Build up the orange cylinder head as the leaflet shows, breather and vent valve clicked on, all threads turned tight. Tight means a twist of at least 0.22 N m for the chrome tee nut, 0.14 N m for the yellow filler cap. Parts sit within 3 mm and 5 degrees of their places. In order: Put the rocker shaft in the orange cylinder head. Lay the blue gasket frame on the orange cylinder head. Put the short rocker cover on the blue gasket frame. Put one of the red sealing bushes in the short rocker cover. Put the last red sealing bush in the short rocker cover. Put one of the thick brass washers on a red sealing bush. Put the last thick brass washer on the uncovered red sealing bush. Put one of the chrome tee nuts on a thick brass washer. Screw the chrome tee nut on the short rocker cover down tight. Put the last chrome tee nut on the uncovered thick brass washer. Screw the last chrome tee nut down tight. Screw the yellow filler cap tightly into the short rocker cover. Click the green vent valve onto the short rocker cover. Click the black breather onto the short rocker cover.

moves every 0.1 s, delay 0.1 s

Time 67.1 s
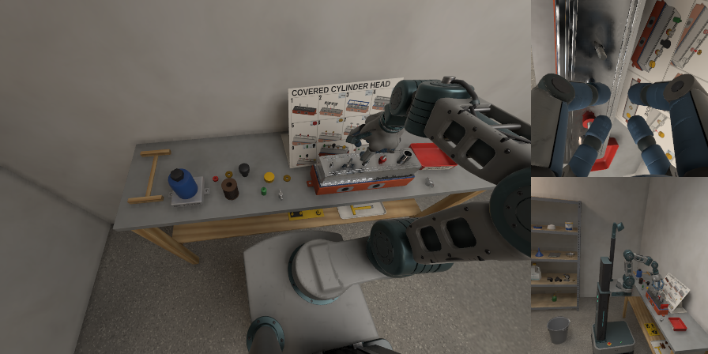C559 R580628358511593535541464584033t500474657i526500657m500526657r474500657e578547267 E490558

R446494504507480496500e511499503
R445496503506479497500
R444499503506479497500
R445501502505479496500
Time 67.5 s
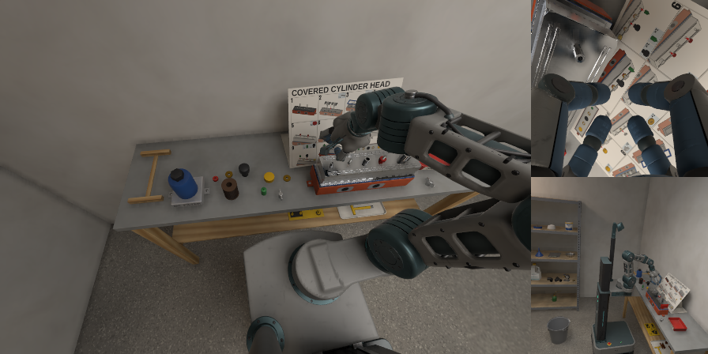C559 R557625360504588548512452587033t500474657i526500657m500526657r474500657e583548267 E490558

R446503499504478496500
R446505499504478496500
R446507498503478496500
R446508496502479496500
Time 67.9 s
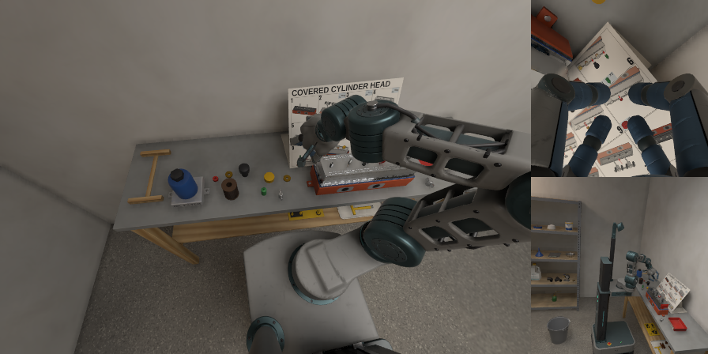C559 R533626361493584554482446582033t500474657i526500657m500526657r474500657e583547277 E490558

R447509494501479496500
R447510493500479496500
R446511493499479496500
R446511492497480496500
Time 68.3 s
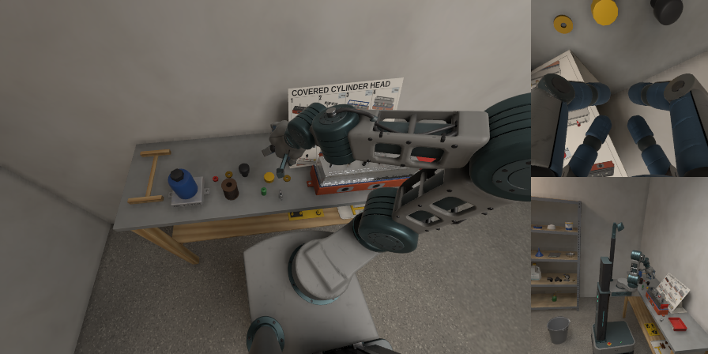C559 R510630358482584551454447571033t500474657i526500657m500526657r474500657e575547289 E490558

R447510491496481496500
R447509489496481496500
R446508487495481495500
R447506486495482494500
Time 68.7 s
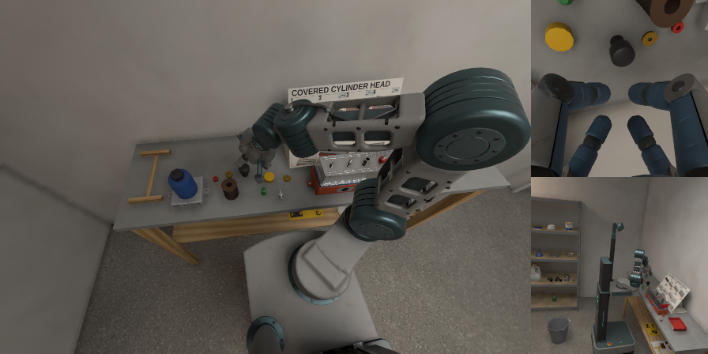C559 R486635354475588541432454557033t500474657i526500657m500526657r474500657e561547299 E490558

R450505486495483494500
R456503486496485494500
R468501489497489496500e472507507
R480500493498493497500
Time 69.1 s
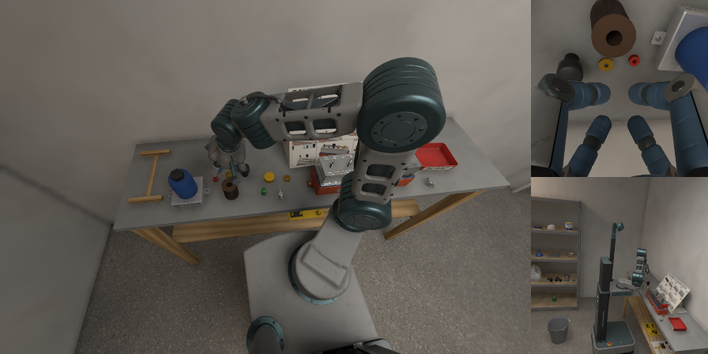C559 R465637347475593528415465541033t500474657i526500657m500526657r474500657e544548307 E490558

R492500497
hold
R500500500
hold
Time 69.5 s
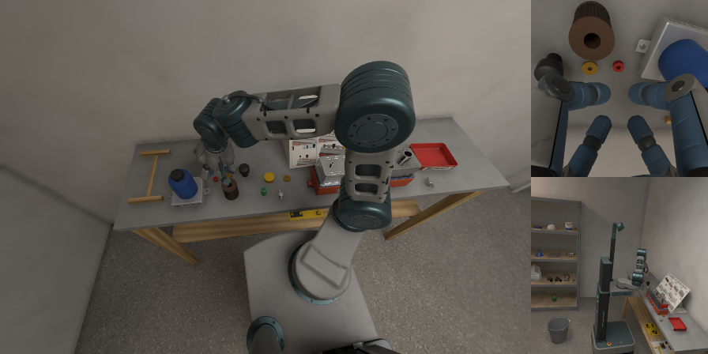C559 R460637346476594524412469536033t500474657i526500657m500526657r474500657e539550308 E490558

hold
R497508504499500499500t500501500i499500500m500499500r501500500
R493517508496500496500t500504498i493500497m500493497r508500497
R487530513491500491500t500499500i499500500m500499500r501500500
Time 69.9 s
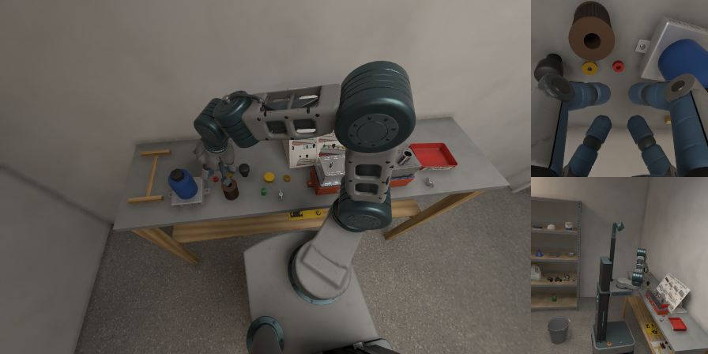C559 R459638346477594524412469536033t500474657i526500657m500526657r474500657e538550309 E490558

R483541517486500487500t500507497i489500495m500489495r511500495
R482548519485500486500t500513494i481500490m500481490r519500490
R485549517488500488500t500516492i476500487m500477487r524500486
R491542510493500493500t500493504i510500505m500510505r489500505
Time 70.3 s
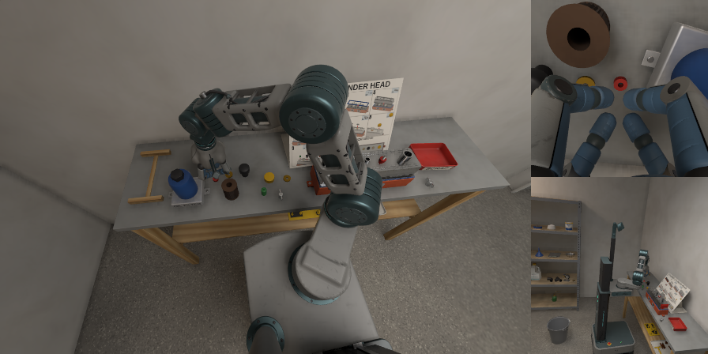C559 R454655352493600507409491540014t500482654i515500652m500515652r486500653e518559321 E490558

R497533504497500498500
R500522500
R501514500
R500507500r498500501
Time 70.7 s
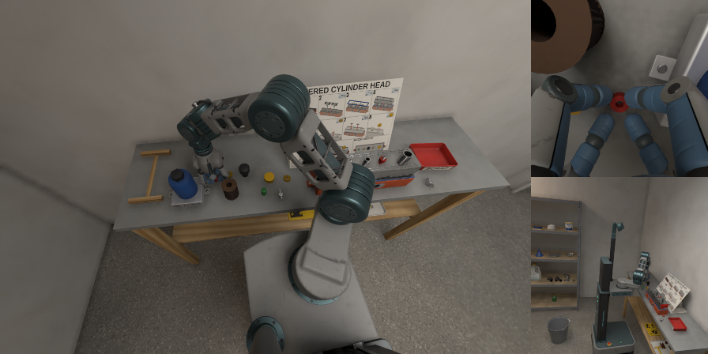C559 R451670354500600500408500540027t500476657i522500657m500522656r477500657e507567328 E490558

hold
hold
Rt500510500i496500500m500491500r504500500
hold
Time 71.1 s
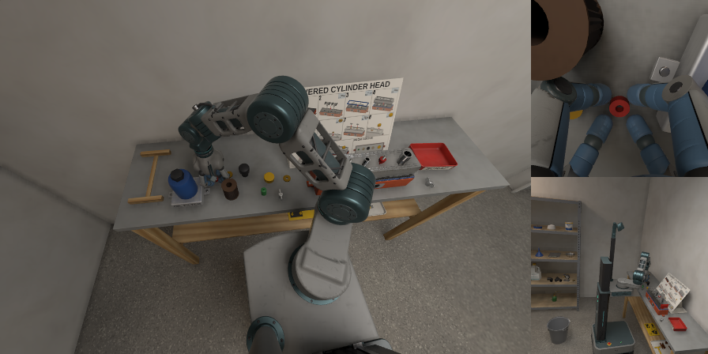C559 R451671354500600500408500540030t500475657i524500657m500524657r476500657e507568328 E490558

Rt500505500i495500500m500495500r505500500
Ri495500500m500501500r505500500
Ri495500500r505500500
Rt500501500i499500500m500498500r501500500
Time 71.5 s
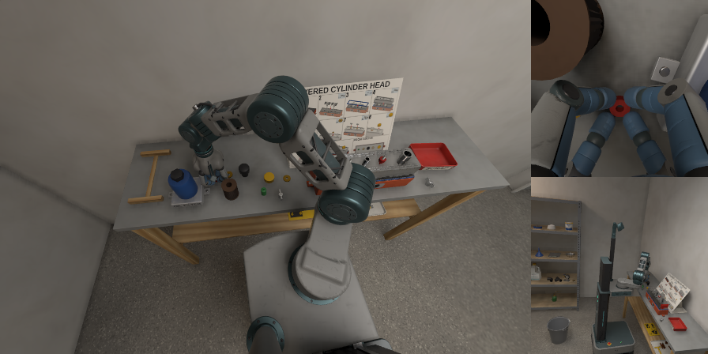C559 R451671355500600500408500540018t500482658i519500657m500519658r481500657e507568328 E490558

Rt500504498i496500497m500492497r504500497
Rt500507496i492500495m500489495r508500495
R500500500t500507497
R500495500
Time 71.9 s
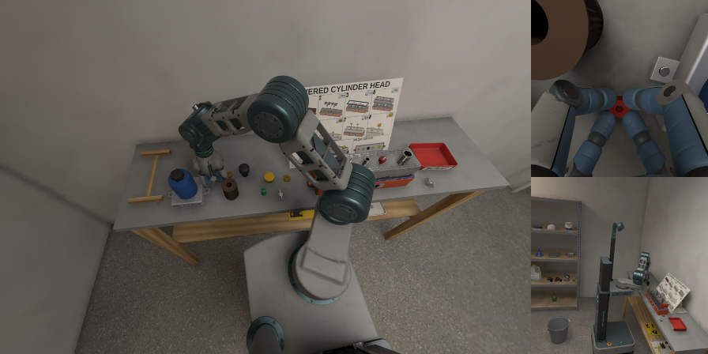C559 R451671355499600500408500540016t500483657i518500657m500518657r482500657e507568328 E490558

R501487500501500500500i493500497m500492496r507500497
R502479500502500501500t500503499i497500499m500495498r503500499
R509474501506500503500t500501500i498500500m500497499r502500500
R520471503512501507500t500501499i498500499r502500499
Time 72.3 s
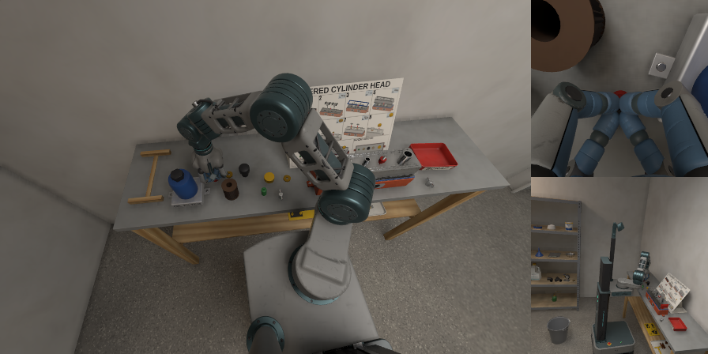C559 R452666355499600501408498540005t500487655i513500654m500512654r487500654e509565327 E490558

R523475503513501507500t500497501i505500502m500504502r495500502
R514486501t500500501i500500501m500499500r500500501
Rt500503499i496500499m500496498r504500499
R499501501500500500500i495500498r505500498
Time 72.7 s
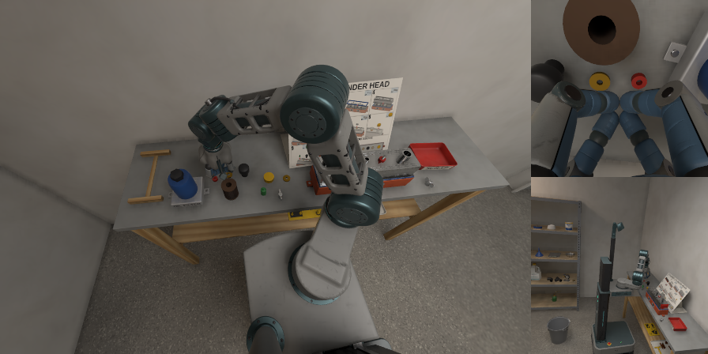C559 R458656356491598516409485539008t500486656i515500655m500513655r485500655e521557319 E490558

Rt500497501i504500502m500504502r496500502
Rt500499501i501500501m500501501r499500501
R499501500
Rt500504498i494500497m500494497r506500497
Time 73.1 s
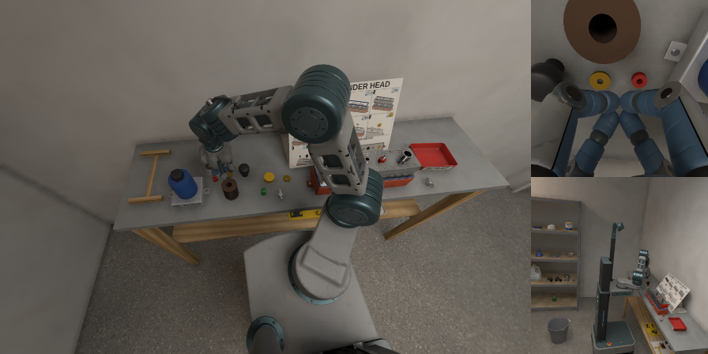C559 R459656356491598516409485539008t500486656i514500656m500513656r486500656e522557319 E490558

Rt500498501i502500501m500502501r498500501
R499501500499500499500t500498501i502500501m500502501r498500501
R494503499496500498500t500495501i505500501m500506501r495500501
R487508498493499496500t500492501i508500501m500509502r492500501
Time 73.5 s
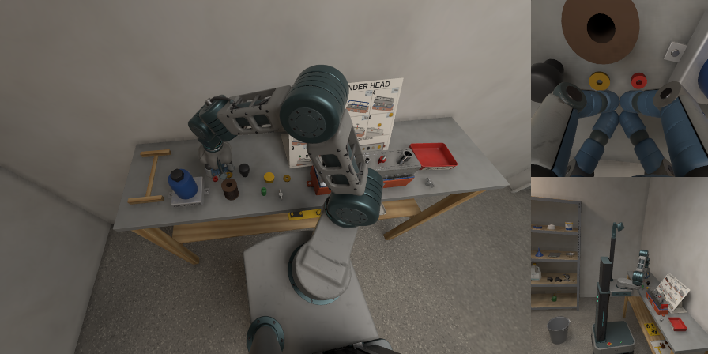C559 R458657356492599514409487540009t500486657i515500656m500513656r486500656e521558319 E490558

R483515497490499494500t500490501i510500501m500511502r490500501
R482521497490499494500m500508501
R489525499493500496500
R496525500
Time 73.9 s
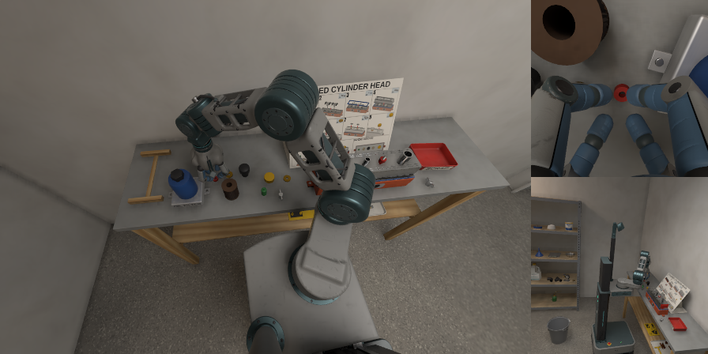C559 R452664354499600501408499539029t500476658i524500657m500524658r476500657e511563326 E490558

R500519499
R500512499
R500506500
hold
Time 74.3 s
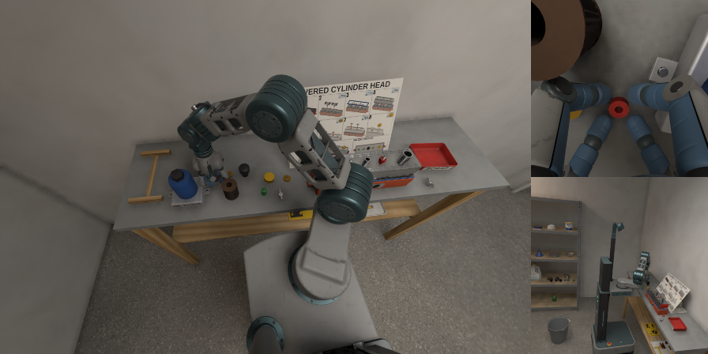C559 R451671354500600500408500540030t500475658i525500657m500525657r475500657e506567328 E490558

hold
Rt500505500i492500500m500492500r508500500
Ri490500500m500490500r510500500
Rt500505500i495500500m500495500r505500500
Rt500505500i495500500m500495500r505500500
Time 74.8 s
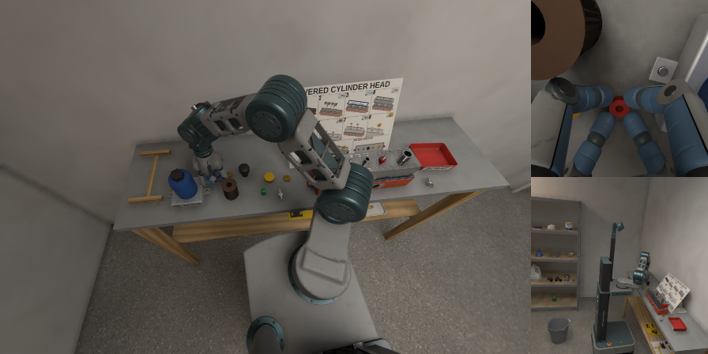C559 R451671354500600500408500540020t500479658i518500658m500518658r482500658e506567328 E490558

Rt500505500i500500499m500500499r500500499
Rt500502499i495500498m500495498r505500498
Rt500504497i490500495m500490495r510500495
Rm500489495
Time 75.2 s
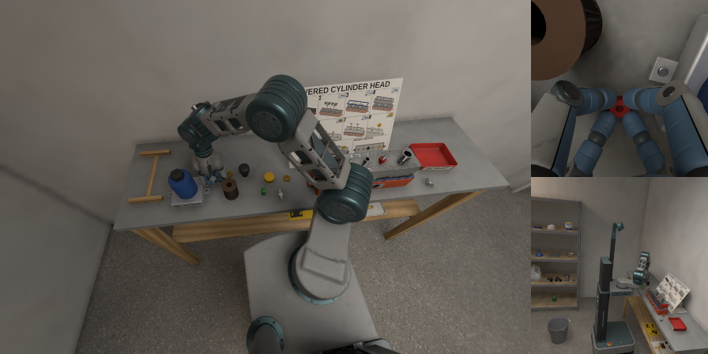C559 R451671354500600500408500540017t500482657i518500657m500518657r482500657e506567328 E490558

R501501500m500491496
R501496500
R501489500
R501481500501500501500
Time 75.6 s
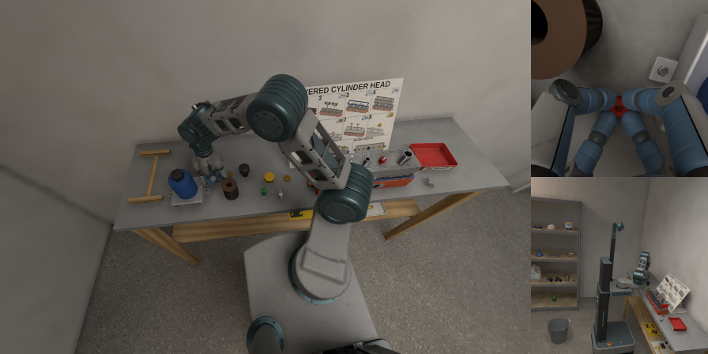C559 R451670354500600500408500540015t500482657i517500657m500517657r483500657e507567328 E490558

R506475501504500503500
R517471503510501506500
R529469504516502509500
R540469505519502509500
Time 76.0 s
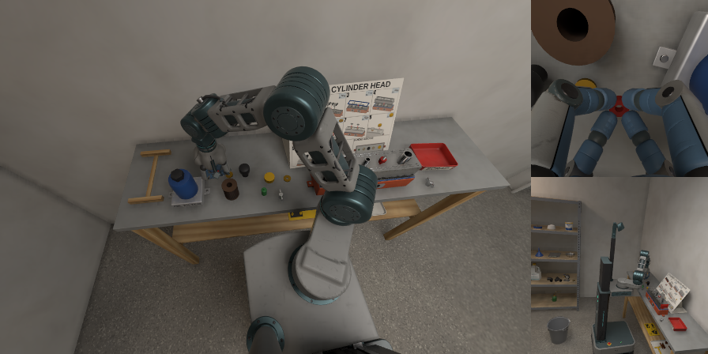C559 R456659355493599510409490540015t500482657i517500657m500517657r483500657e515561323 E490558

R546471507520503509500
R549473508519504508500
R552474507518504507500
R554476507516504505500
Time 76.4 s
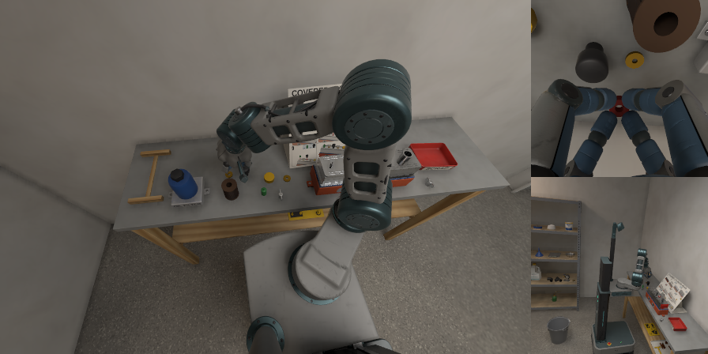C559 R475646359481590538414466538015t500482657i517500657m500517657r483500657e539550310 E490558

R556478507513504503500e551493471
R557480505510504501500
R558481503506504499500
R558484502502505496500
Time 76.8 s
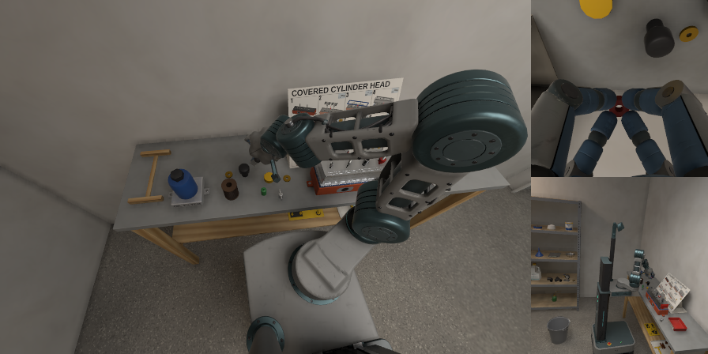C559 R499636362480581555418456535015t500482657i517500657m500517657r483500657e561547298 E490558

R559487500499506494500
R560490496496506492500
R560493493493506491500
R559495491491506491500
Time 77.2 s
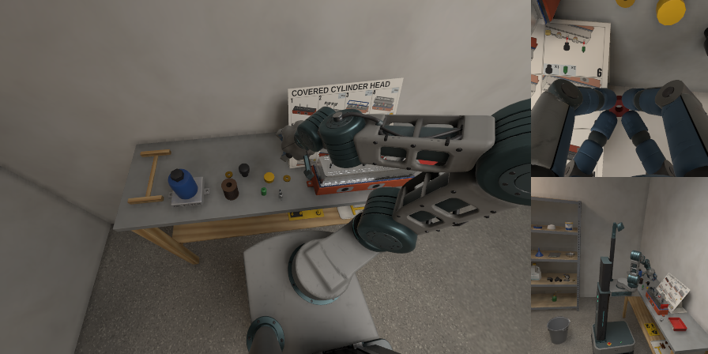C559 R525631361491583554417464542015t500482657i517500657m500517657r483500657e578547286 E490558

R558496489490505492500
R558497487489505493500
R558497487486505495500
R555497489482505497500
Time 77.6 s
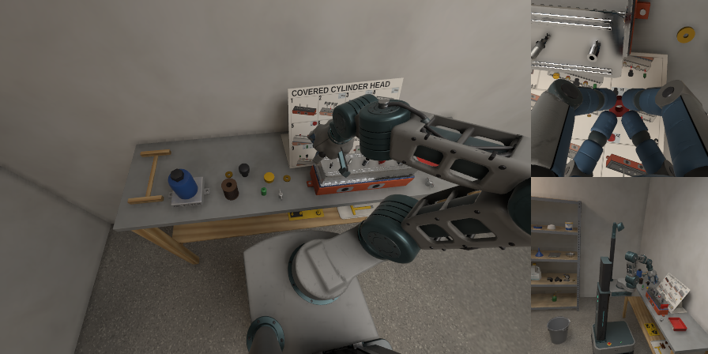C559 R551630356504591542417479553015t500482657i517500657m500517657r483500657e585548274 E490558

R549497493479504500500
R538497497478503503500
R527498500480503504500
R517498502485502504500
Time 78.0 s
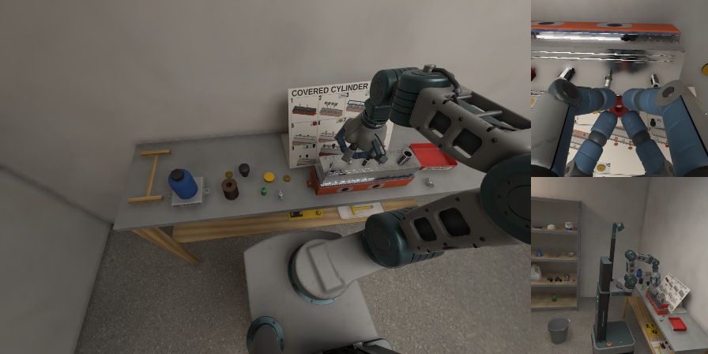C559 R570629352503599513420495560015t500482657i517500657m500517657r483500657e577547273 E490558

R510499502490501503500
R505500501495500501500
hold
hold
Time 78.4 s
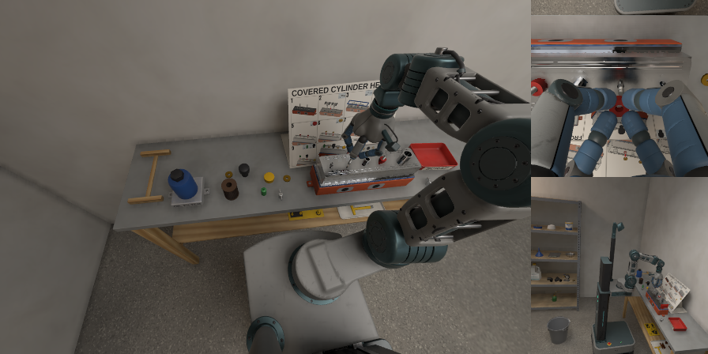C559 R573628352500600500421500562015t500482657i517500657m500517657r483500657e575546282 E490558

hold
hold
R498505500
R498511500501500500500
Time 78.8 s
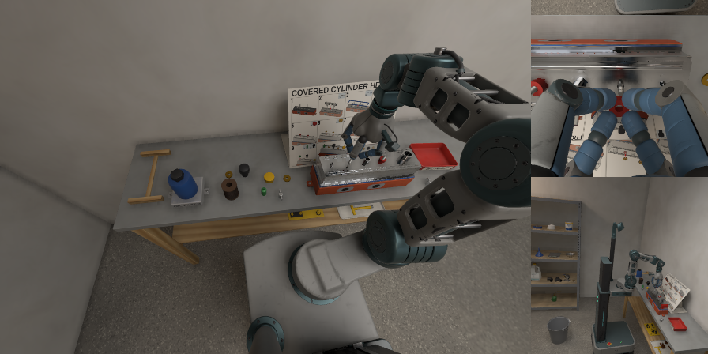C559 R573628352500600500421500562015t500482657i517500657m500517657r483500657e575546282 E490558

R498515500
R499517500
R500518500
R500517500
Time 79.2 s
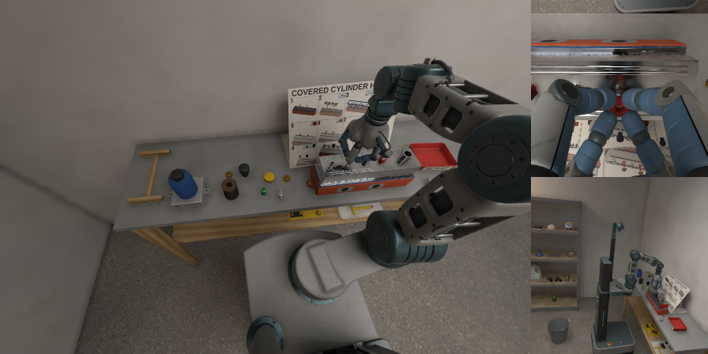C559 R573635352500600501421500562015t500482657i517500657m500517657r483500657e575546283 E490558

R500513500
R500510500
R500505500
hold
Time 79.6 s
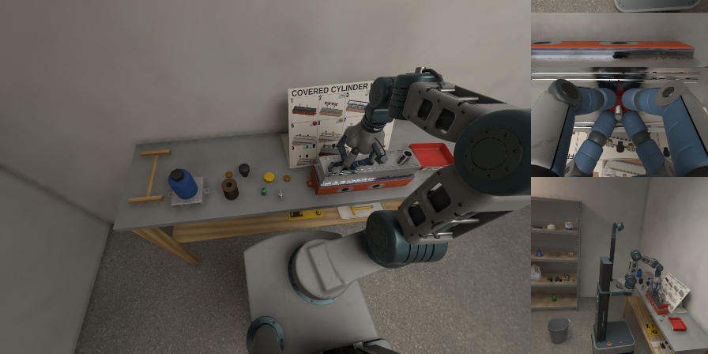C559 R573641353500600501421500562015t500482657i517500657m500517657r483500657e575547286 E490558

hold
Rt500502499i495500498m500496498r505500498
Rt500499500i501500500m500501500r501500500
Rt500498500i502500500m500502500r498500500
Rt500496500i504500500m500504500r496500500
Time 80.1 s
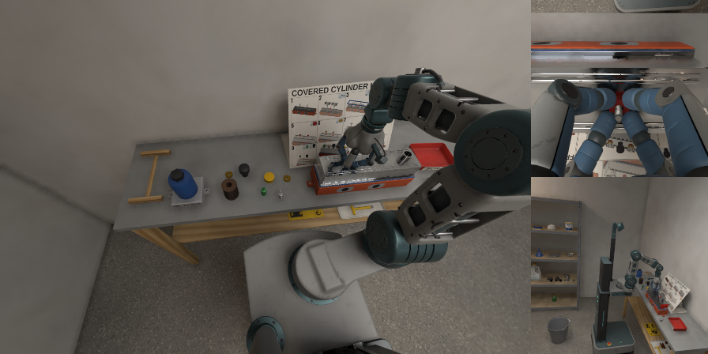C559 R573641352500600501421500562017t500482657i518500657m500518657r482500657e575547286 E490558

Rt500493500i508500500m500508500r492500500
Ri507500500
hold
hold
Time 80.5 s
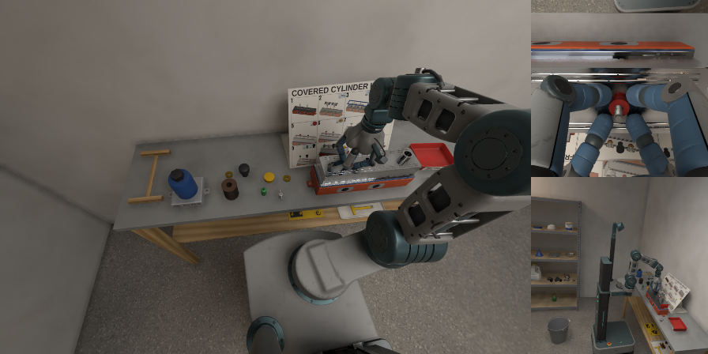C559 R573641352500600501421500562030t500475657i525500657m500524657r476500658e575547286 E490558

hold
Rt500500501
R500494500
R500484500
R500476500
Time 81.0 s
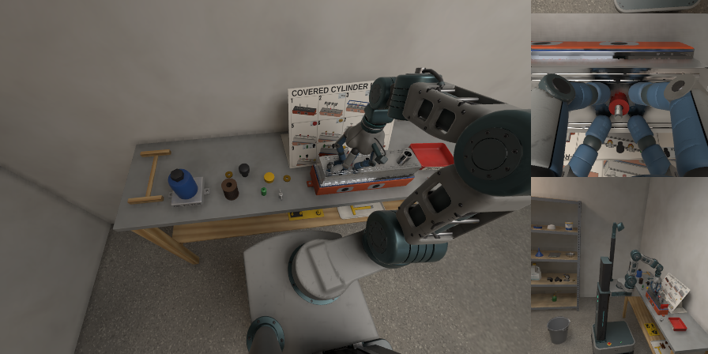C559 R573640352500600501421500562033t500474658i526500657m500526657r474500658e575546285 E490558

R500474500
R500480500
R500490500
hold
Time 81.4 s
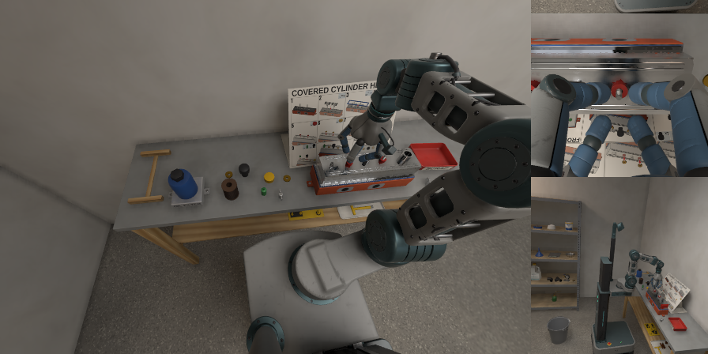C559 R573630352500600501421499562033t500474658i526500657m500526657r474500658e575546282 E490558

hold
hold
Rt500496501i505500502m500504501r495500502
Rt500480505i521500505m500520505r478500505
Rt500457505i566500500m500543506r434500499
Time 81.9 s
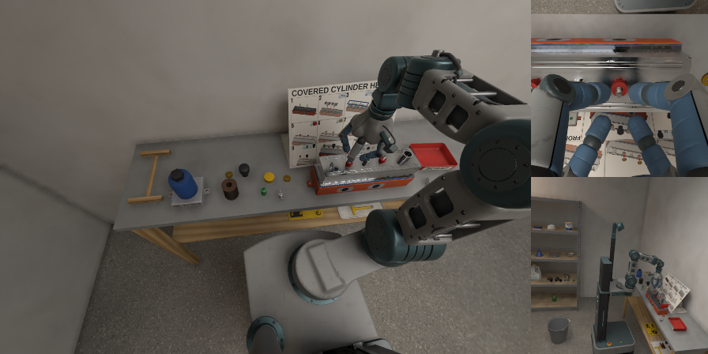C559 R573629352500600501421500562035t500473658i527500658m500527658r473500658e575546282 E490558

Rt500446500i576500490m500557500r424500490
Rt500454494i565500482m500549495r428500476
Rt500474494
Ri517500489m500513496
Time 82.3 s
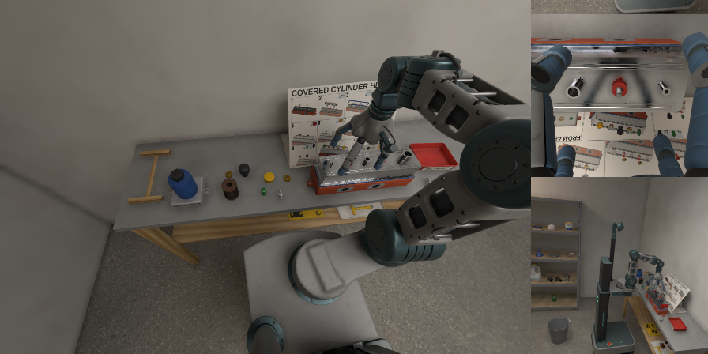C559 R573629352500600501421500562145t500417661i600500654m500581662r398500654e575546282 E490558

Ri513500490r491500493
Ri510500492
R500496500t500512500m500489500
R500489500
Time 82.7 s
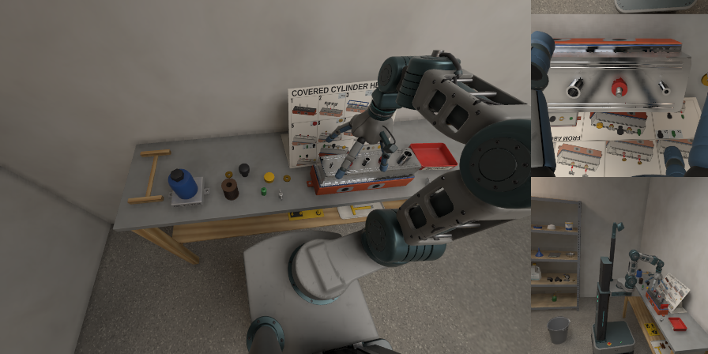C559 R573629352500600501421500562160t500407658i621500641m500593658r376500638e575546282 E490558

R499486500503504499500t500510499m500490499
R498488499509512498500t500510499m500491499
R496492499514519497500t500511500m500490500
R493495499517523497500t500512500m500489500
